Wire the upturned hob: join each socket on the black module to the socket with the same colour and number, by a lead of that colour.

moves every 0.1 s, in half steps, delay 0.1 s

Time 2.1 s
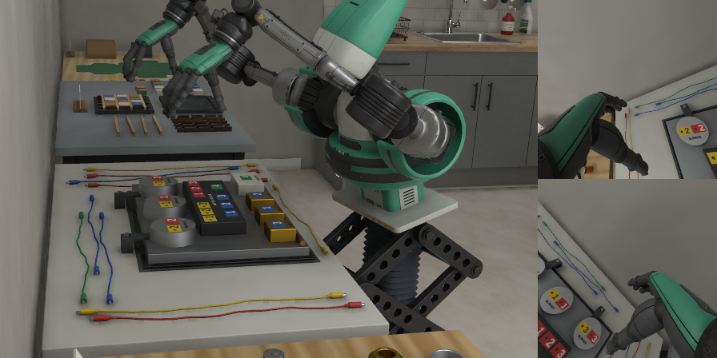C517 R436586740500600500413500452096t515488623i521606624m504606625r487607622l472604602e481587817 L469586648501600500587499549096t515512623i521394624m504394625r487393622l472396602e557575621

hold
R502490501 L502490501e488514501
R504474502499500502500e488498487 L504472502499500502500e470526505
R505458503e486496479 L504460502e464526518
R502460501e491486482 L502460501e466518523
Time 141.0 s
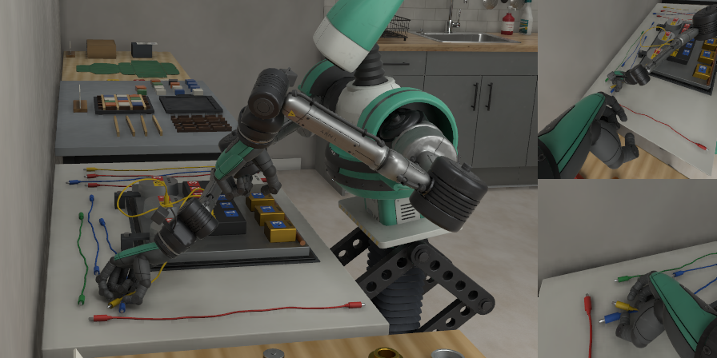C517 R439671600476585452411500545011t518528606i518566608m506543574r490541566l479539559e494619693 L503606572538590522586474456011t517472607i518434608m506457574r490460566l479461559e577596556

R500506500
Ri501495500
Rt500499500i500495500
Rt500497500i500499499
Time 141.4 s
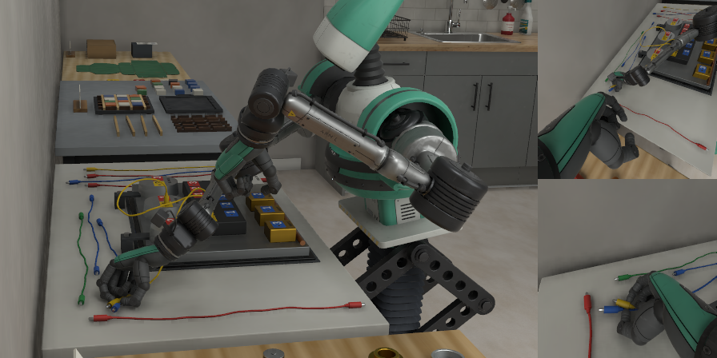C517 R439672600476585453411500545004t518533606i519560608m506543574r490541566l479539559e494619693 L503606572538590522586474456011t517472607i518434608m506457574r490460566l479461559e577596556

Rt500501499i500496498m500500499r500500499l500500499
Rt501505498i501495497m500500497r500500497l500500498
Rl500500497
Rt500504499m500500497r500500497
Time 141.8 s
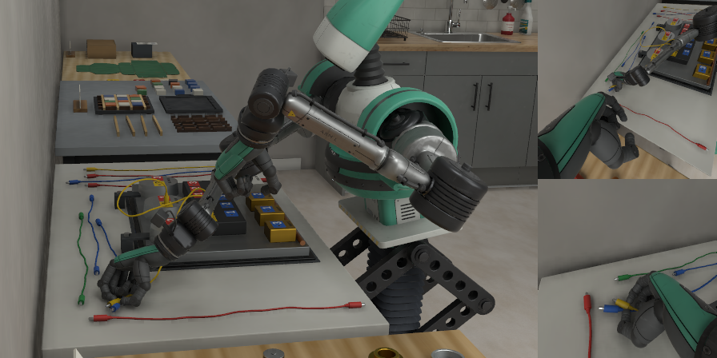C517 R439672600476585453411500545002t518533605i519557607m506543572r490541564l479539557e494619693 L503606572538590522586474456011t517472607i518434608m506457574r490460566l479461559e577596556

Rt500504499i501496499m500500497r500500497l501501498
Ri500496499m500500497l501501498
Rt500503499i500497499m500500497r500500497l501501498
Ri500496499m500500497l500500498
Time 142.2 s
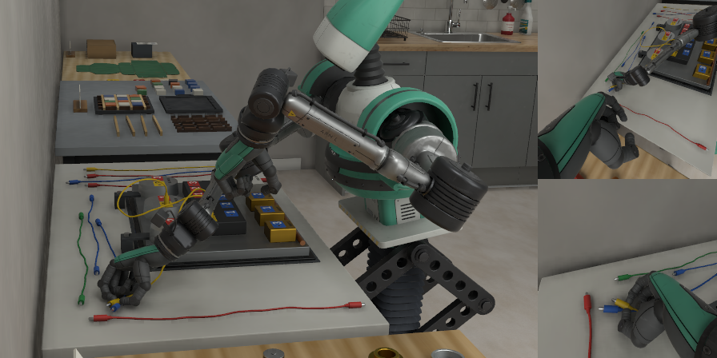C517 R439672600476585452411500545001t518534606i519557607m506543568r490541561l479540555e494619693 L503606572538590522586474456011t517472607i518434608m506457574r490460566l479461559e577596556

Rm500500497r500501497l500500498
Rm500501498l500501498
R500490500501500498500t500504498i501495498m500501498
R500472500t500505498i501494498r500501498l500501499
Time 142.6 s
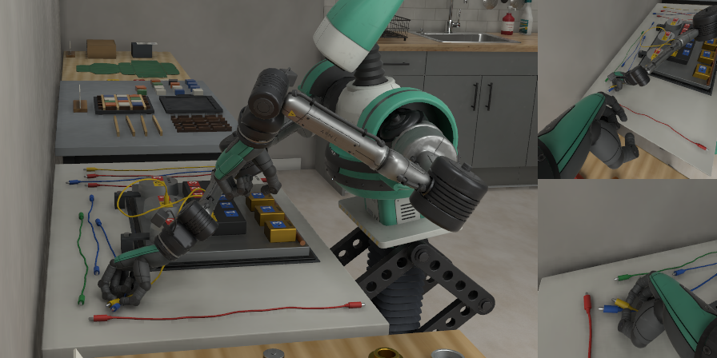C517 R439671600477585453411501545001t518534606i519557608m506544565r490541558l479541552e494619693 L503606572538590522586474456011t517472607i518434608m506457574r490460566l479461559e577596556

R501442507511490496500t500504498i501495498m500501498e478470511
R505416516525476490500i501496498m500501499e464440518
R510402530543464486500e461424519
R515406546556452486500t501505498i501495497e464414518
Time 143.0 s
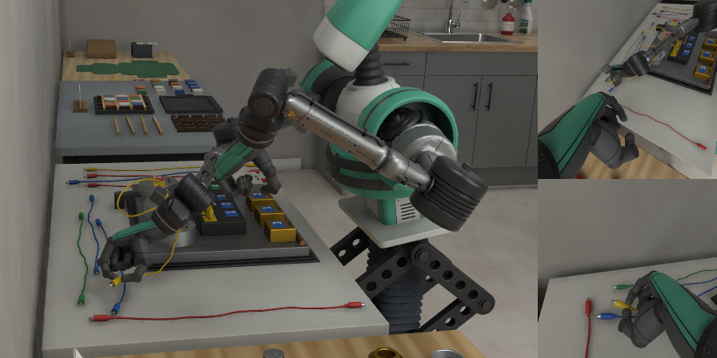C517 R440656604488593465405499531001t517534606i519556608m506545563r490542557l478542552e487609696 L503606572538590522586474456011t517472607i518434608m506457574r490460566l479461559e578596556

R519418559564446488500t501506498i501494497r499501499l500500499e472418524
R526428573566446493500t501507497i501493496e476432530
R532446583567446500500m500500499e477448537
R533460591568446508500t501508496i501492495e477456545
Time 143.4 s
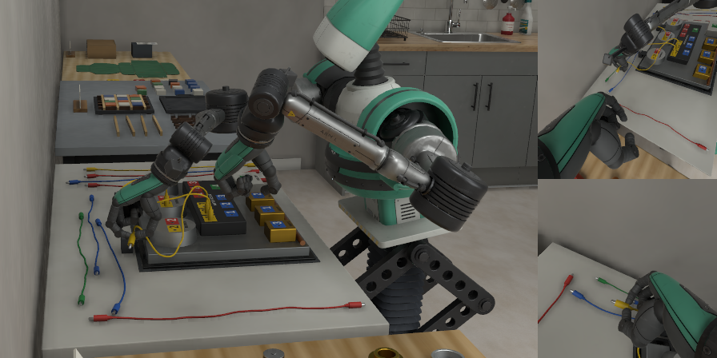C517 R445642620497600509400498492001t517535606i519556608m506545563r490543556l478542551e482594703 L503607572538590522586474456011t517472607i518434608m506457574r490460566l479461559e578596556

R533472593567446514500e479458550
R536482597566448520500t501509496i502491495e481458555
R536492597562448527500e484458559
R535500599558448532500e487458561
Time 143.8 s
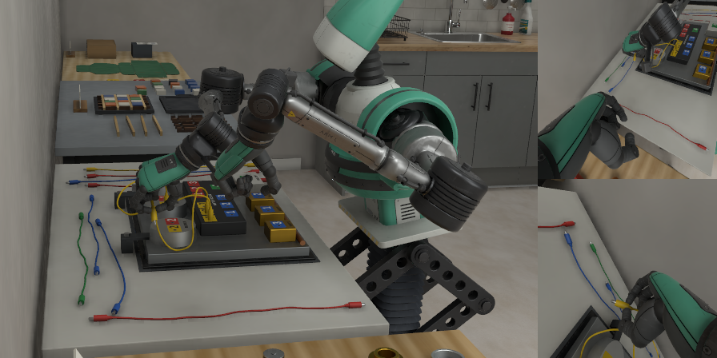C517 R452637641471583547412496453001t517535606i519556608m506545563r490543556l478542551e477585715 L503607572538590522586474456011t517472607i518434608m506457574r490460566l479461559e577596556

R533506595548458529500
R529514589535470524500
R521518569520482514500
R510522546
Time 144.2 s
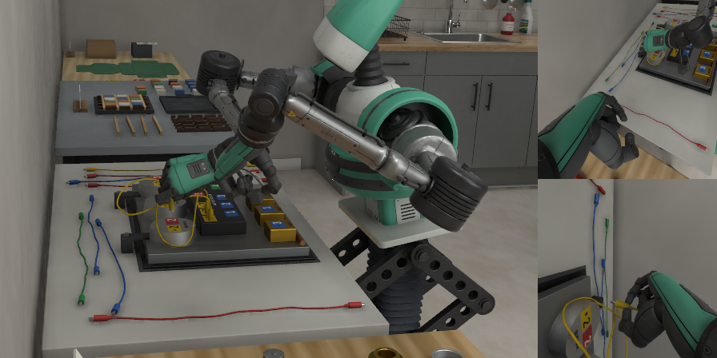C517 R456638660445563556427496432001t517535606i519556608m506545562r490543556l478542551e476580727 L503606572538590522586474456011t517472607i518434608m506457574r490460566l479461559e577596556

R502516523
R500508509t501506498i500494497
Rt501504499i500496498
R502500501502500501500m500500501
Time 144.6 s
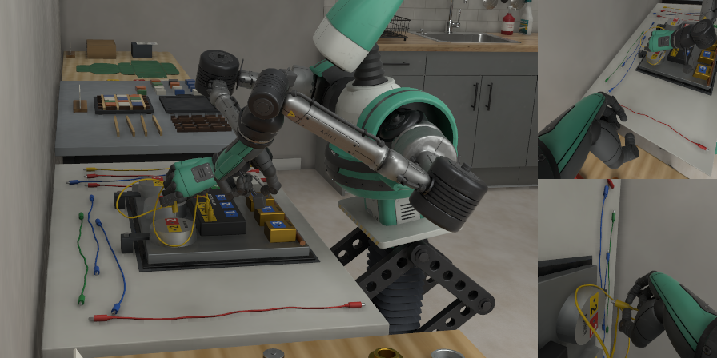C517 R457640663445562556427497432001t517535606i519556608m506545562r490543556l478542551e475581729 L503606572538590522586474456011t517472607i518434608m506457574r490460566l479461559e577596556

Rr500500501l501500501
hold
hold
R499512502504500502500
R498530504511500505500e502506479
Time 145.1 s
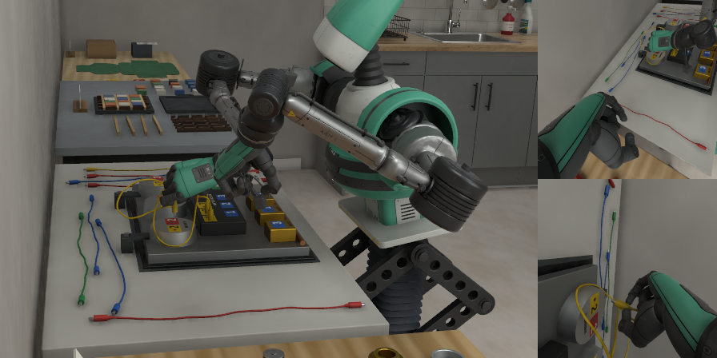C517 R457640663445561556427497432001t517534607i519556608m506545563r490543557l478542552e475581728 L503606572538590522586474456011t517472607i518434608m506457574r490460566l479461559e577596556

R497538505513500509500
R498530504510500507500
R498522504505500503500
R499516502
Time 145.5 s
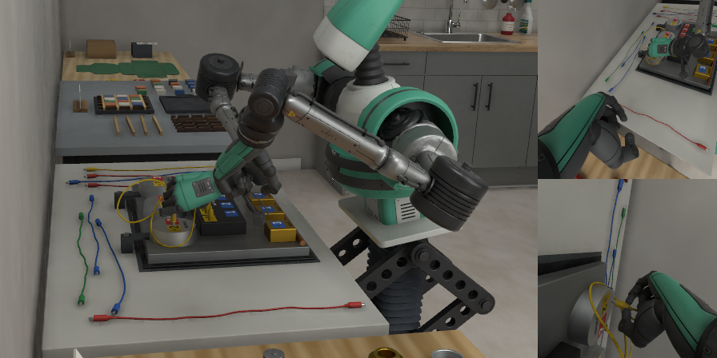C517 R456647664442554561427499432001t517534607i519556608m506545563r490543557l478542552e475584724 L503607572538590522586474456011t517472607i518434608m506457574r490460566l479461559e578595556

R501514503
R502510501
Rt501505497i501495497
Rt501506497i501494497r500500499
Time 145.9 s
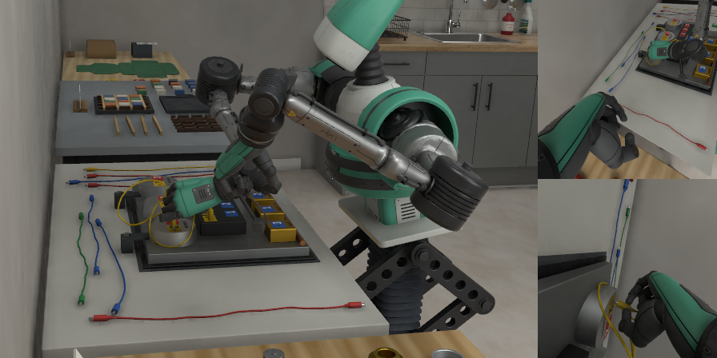C517 R456650664442554561427499431001t517535606i519556608m506545563r490543557l478542552e475585724 L503606572538590522586474456011t517472607i518434608m506457574r490460566l479461559e578595556

Rt501505497i501495497l500500499
R500500500t501504498i501496498
hold
Rr500500501l500500501
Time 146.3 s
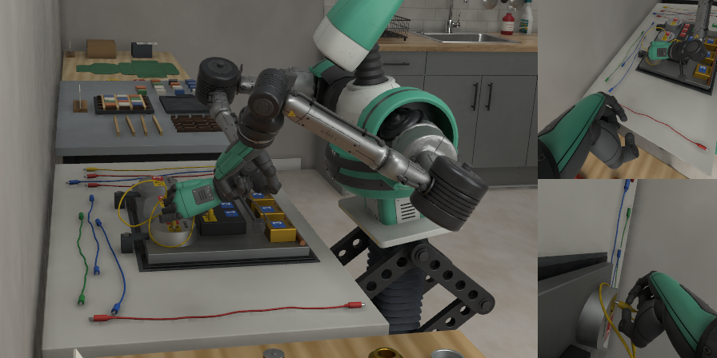C517 R456650664442554561427499431001t517534606i519556608m506545563r490543556l478542551e475585724 L503606572538590522586474456011t517472607i518434608m506457574r490460566l479461559e578595556

R501500498m500499501
R504500496
R505500494
R504500496
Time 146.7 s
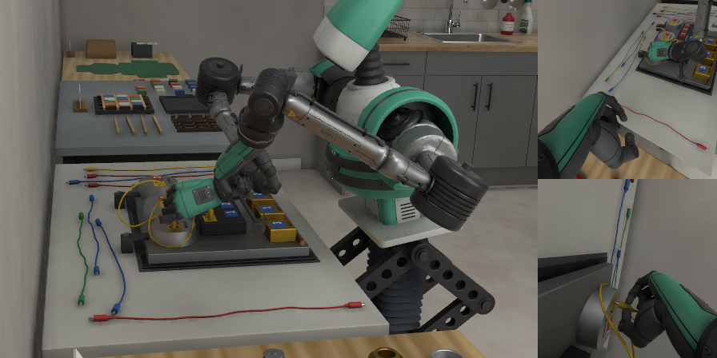C517 R457650664442554561427499431001t517535606i519556608m506544564r490543557l478542552e476585723 L503606572538590522586474456011t517472607i518434608m506457574r490460566l479461559e578595556

R504500497
R504500497
R504500497
hold
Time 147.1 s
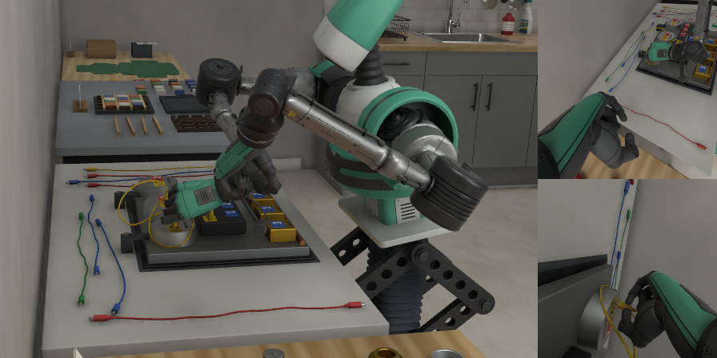C517 R457650663442554561427499431001t518535606i519556608m506544564r490543557l478542552e476586722 L503606572538590522586474456011t517472607i518434608m506457574r490460566l479461559e578595556

hold
hold
R502506501496500503500t501508496i501493496m500500501l501499501
R501512503492500503500t501512494i502489494l501499500
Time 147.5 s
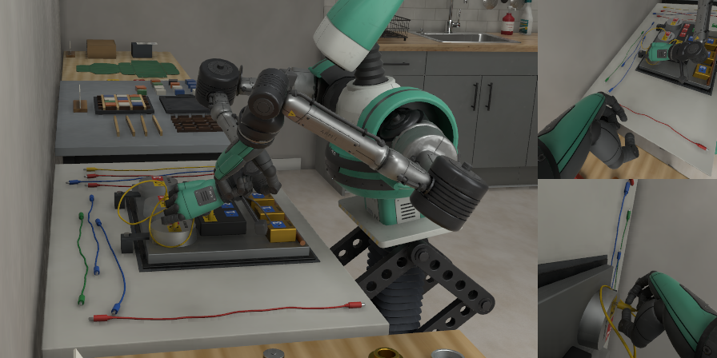C517 R457650663442554561427498432001t517535606i519556608m506544564r490543557l478541552e476586722 L503606572538590522586474456011t517472607i518434608m506457574r490460566l479461559e578595556

R501516503490500502500t502515491i503486491m500501500l501500500
R499518502490500502500t503518490i503483489m500501499r500500499l500501499
R499518502489500504500t504520488i504480485m500501498
R499518502489500504500t505522486i505478483
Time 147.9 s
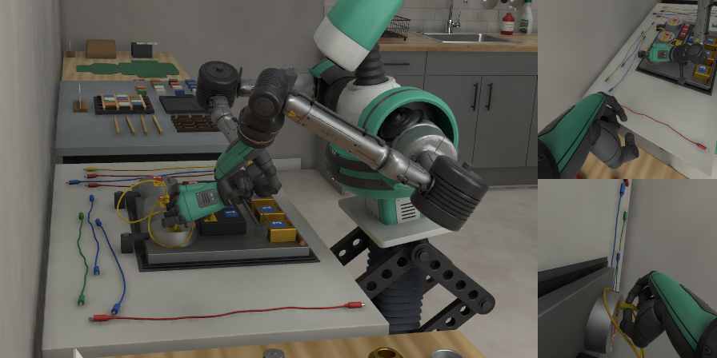C517 R458652663440557556427491432000t515536605i519557609m506545564r490543557l478542552e475588723 L503606573538590522586474456011t517472607i518434608m506457574r490460566l479461559e578595556

R499516502t506524484i506476481r500501499l500500499
Rt506527481i506474478
hold
Ri507474478
R498510499t507526481
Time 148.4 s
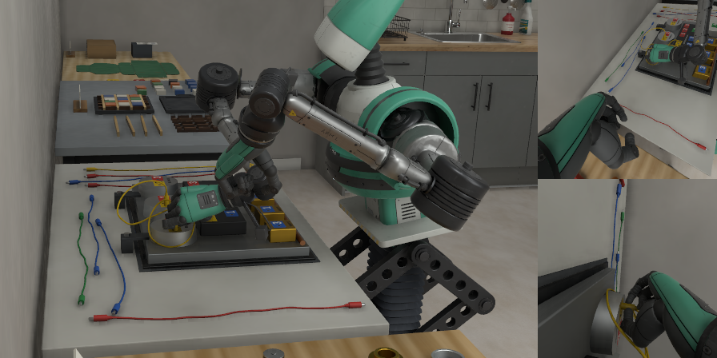C517 R458654663440558555427488432000t515536605i518557609m506545563r490543556l478542551e475589724 L503606573538590522586474456011t517472607i518434608m506457574r490460566l479461559e578595556

R498512499
R498514499
R498506499e500496496
R500498500t507526482e501490494
R500496500t506519488i505480484m500499502r500499502l501499501e501494498
Rt503505497i501495494m500500506r500499503l501499503
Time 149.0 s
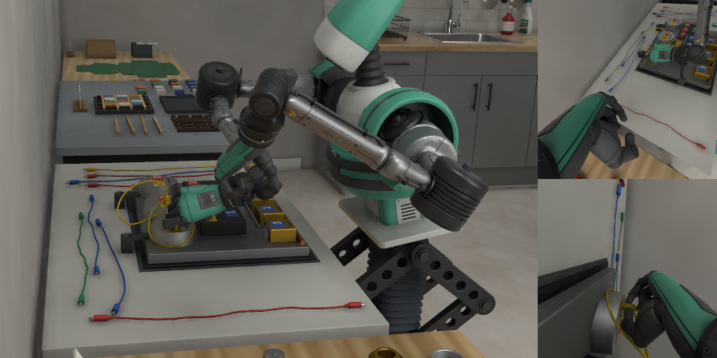C517 R458653663440558555427489432000t515536606i518557609m506545563r490543556l478542551e475587723 L503607572538590522586474456011t517472607i518434608m506457574r490460566l479461559e577596556

R500498500499500502500t502493500i499507498m500498508r500498508l501497506
Rt502491501i499509499m500499505r500498507l501498507
Rt502490502i499510500m500500502
Rt500496501i499505501m500500502r500499503
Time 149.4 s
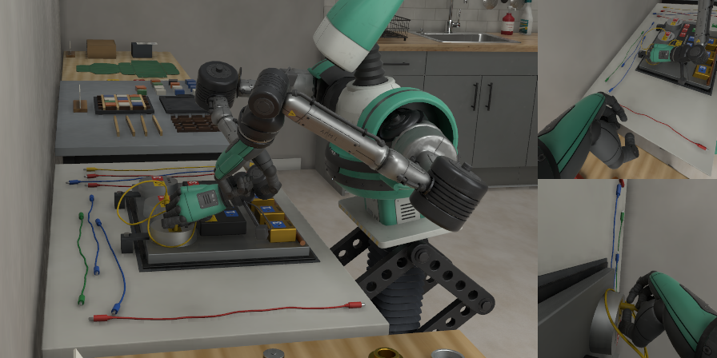C517 R458653663440558554428488432008t517530606i518564607m506543570r490541564l479539558e475587723 L503606572538590522586474456011t517472607i518434608m506457574r490460566l479461559e578596556

Ri500501500m500500504l500500501
R501498498i500499500l500500501
R505492494t500501500r500500501
R513482487 L497498501
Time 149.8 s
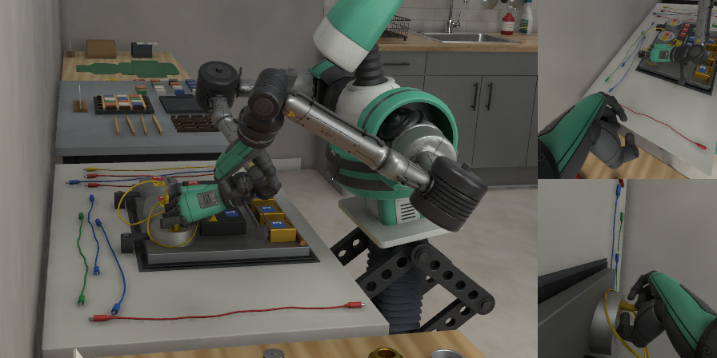C517 R458653662440558555427488432012t517528607i517566608m506543574r490540566l479539559e475587723 L503606572538590522586474456011t517472607i518434608m506457574r490460566l479461559e578596556

R523466476 L487488503
R531452466499500497500 L475480505500498500500
R530436468496498491500 L445480510502484501500
R525424477490496484500e501464516 L416484516504466502500
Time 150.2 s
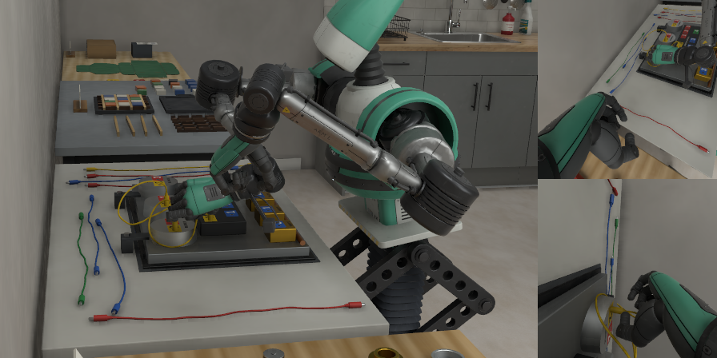C517 R463645657440560554427489432011t517528607i517566608m506543574r490540566l479539560e476585720 L499604573538590523587474458011t517472607i518434608m506457574r490460566l479461559e569599556

R512412495487494478500 L399494518506444505500
R503402513484494474500 L395504521507428508500
R498398539482494469500 L400516521506422510500
R494398560480492465500 L402526520506420510500
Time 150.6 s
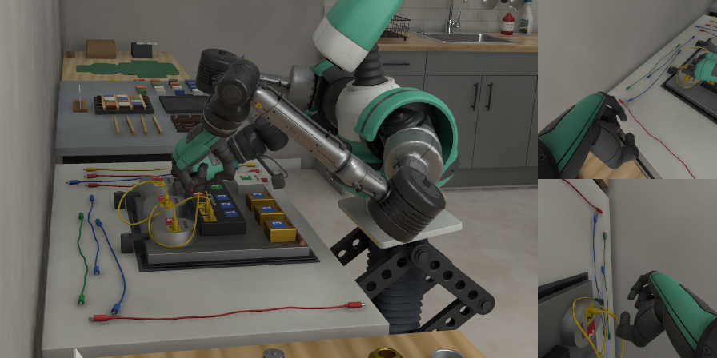C517 R465626656450574545429494430011t517528607i517566608m506543574r490540566l479539560e476577734 L477603577521589540598479497011t517472607i518434608m506457574r490460566l479461559e560602557

R491410585479492462500e516492645 L405540519505418512500
R489424602479494462500e530506650 L410552519503418513500
R487438614480496461500e546518653 L419566517501418512500
R486452621481496459500e560526643 L429576516500420513500
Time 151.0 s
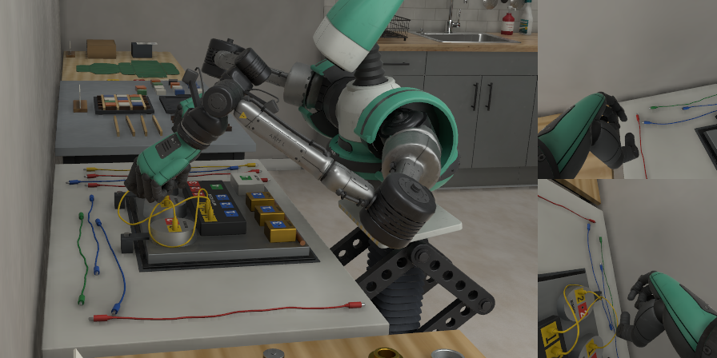C517 R464609674470591530432502427011t517528607i517566608m506543574r490540566l479539560e481578765 L456613581488589545584485552011t517472607i518434608m506457574r490460566l479461559e557606559

R485466627481498459500e573534631 L439590514498420513500
R484474629481500459500e581534615 L451596513496418512500
R483482630482500460500e584530596 L462602512495418511500
R483490630482500460500e582526577 L470606511493420510500
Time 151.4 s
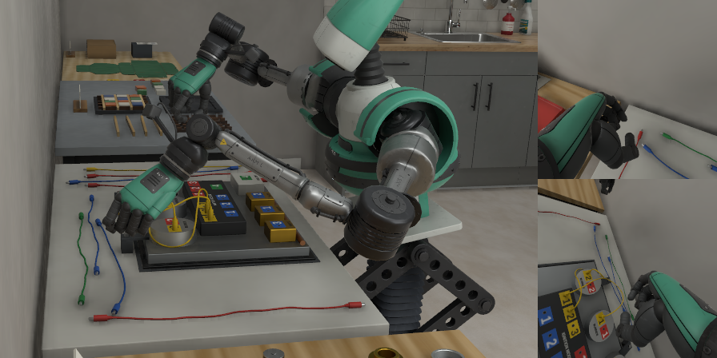C517 R462602700498599516435511425011t517528607i517566608m506543574r490540566l479539560e498585790 L443631583459587527542492590011t517472607i518434608m506457574r490460566l479461559e548615564

R483494630482502460500e577520561 L476612508492422507500
R483498630485502459500 L483612507490428506500
R486504630485502459500 L493608505491446504500
R486508625486502461500 L496594503495466502500
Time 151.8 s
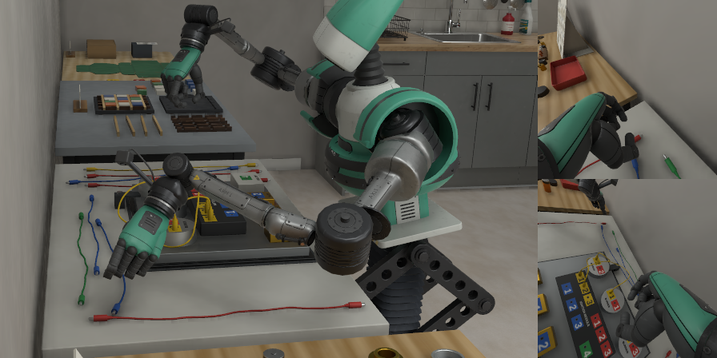C517 R460601727528596504439520423011t517528607i517566608m506543574r490540566l479539560e512588800 L438654583448585497491498600011t517472607i518434608m506457574r490460566l479461559e536626576

R489512611491502473500 L500568500497482501500
R491516592497502485500 L500542500
R495518563 L500520500500498500500
R496518534501500498500 L502508501
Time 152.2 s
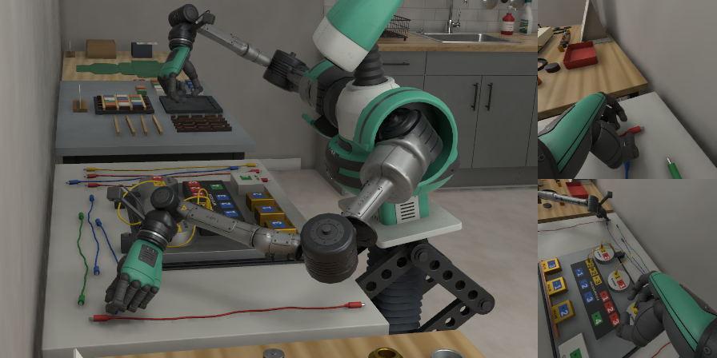C517 R458603749544590496442525422011t517528607i517566608m506543574r490540566l479539560e518590803 L438667583448585489480500598011t517472607i518434608m506457574r490460566l479461559e534630580

R497512514
L501500498
hold
hold
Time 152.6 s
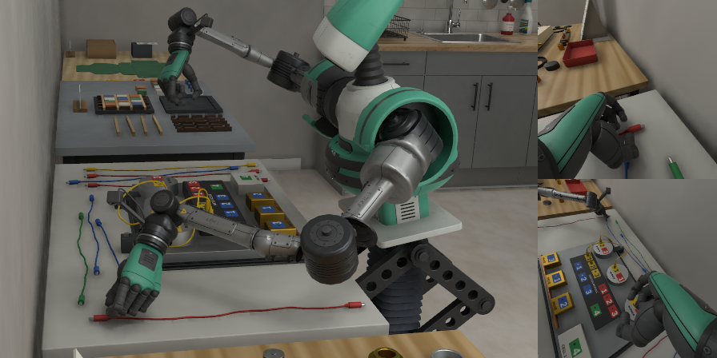C517 R458605752544590497442526422011t517528607i517566608m506543574r490540566l479539560e519590804 L438667583448585489480500598011t517472607i518434608m506457574r490460566l479461559e535631580

hold
L496500498
L493504496
L490504497e494494499
L490504497
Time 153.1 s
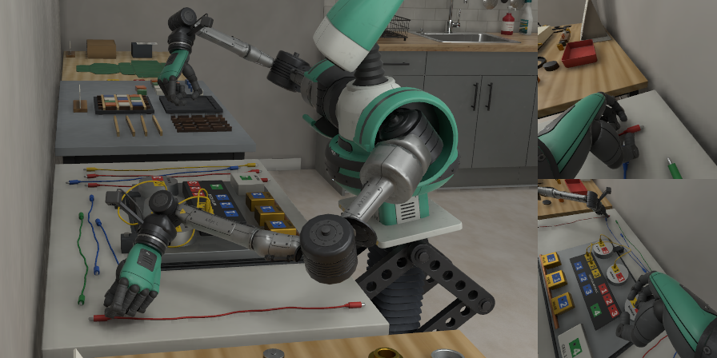C517 R458605752544590497442526423011t517528607i517566608m506543574r490540566l479539560e519590804 L437668583448585489480500598011t517472607i518434608m506457574r490460566l479461559e534630580

L493504496500502500500
L493506496
L497508496
L498508499
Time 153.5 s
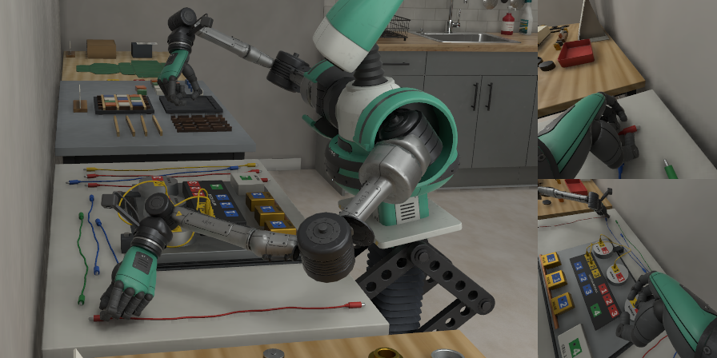C517 R458605752544590497442526423011t517528607i517566608m506543574r490540566l479539560e519590804 L435669582448585490480500598011t517472607i518434608m506457574r490460566l479461559e533630581

L500510500
L500510500
L502510501
L502510501
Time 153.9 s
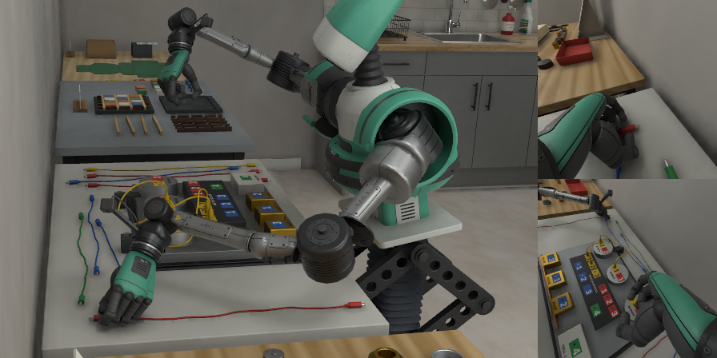C517 R458605752544590497442526423011t517528607i517566608m506543574r490540566l479539560e519590804 L435671582448585490480500598011t517472607i518434608m506457574r490460566l479461559e533631581

L500512500
L500510500
L500498500
hold
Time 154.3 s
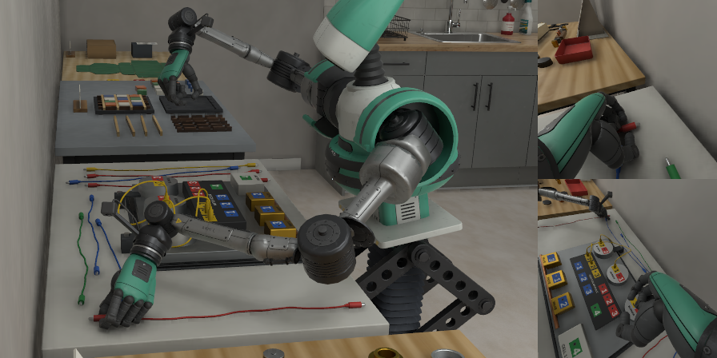C517 R458605752544590497442526422011t517528607i517566608m506543574r490540566l479539560e519590804 L435672582448585490480500598011t518472606i518434607m506457574r490460566l479461559e533631581

hold
hold
hold
hold
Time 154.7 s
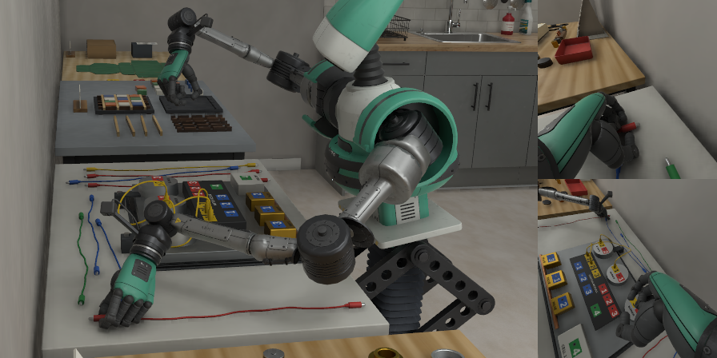C517 R458605752544590497442526423011t517528607i517566608m506543574r490540566l479539560e519590804 L435672582448585490480500598011t518472607i518434608m506457574r490460566l479461559e533631581

L500500500
L502502501t500497500i500503500
Lt500495500i500505500
hold
Li501505500
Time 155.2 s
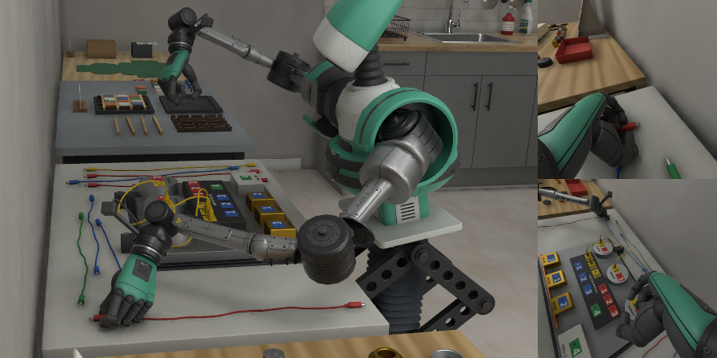C517 R458605752544590497442526423011t517528607i517566608m506543574r490540566l479539560e519590804 L435672582448585490480500598006t518468607i518438608m506457574r490460566l479461559e533631581

Li501505500
Lt500498500i501505500
Lt499498500i500505500
Lt500501500i500501500
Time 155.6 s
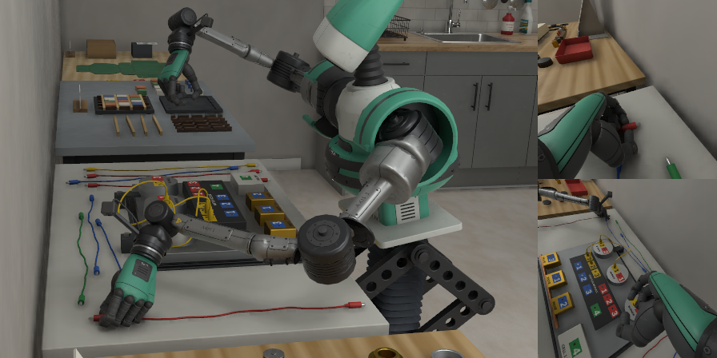C517 R458605752544590497442526423011t517528607i517566608m506543574r490540566l479539560e519590804 L435672582448585490480500598002t518466607i519443608m506457574r490460566l479461559e533631581

Lt500498498i500503498m500500499r500500499
Lt500494496i501505496m500500497r500500497l501499498
Lt500492496i501507496
Lt500494497i501505497m500500497r500500497l501499497
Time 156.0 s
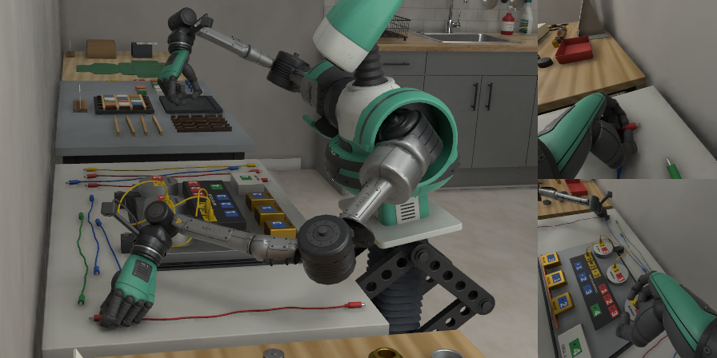C517 R458605752544590497442526423011t517528607i517566608m506543574r490540566l479539560e519590804 L435673582448585490480500598000t518465605i519444607m506457571r490460564l479460558e533631581

Lt501496498i501504498m500500497r500500497
Lm500500497l500500498
Lm500500497r500500497l500500498
L500496500t500497499m500500497r500500497l500500498
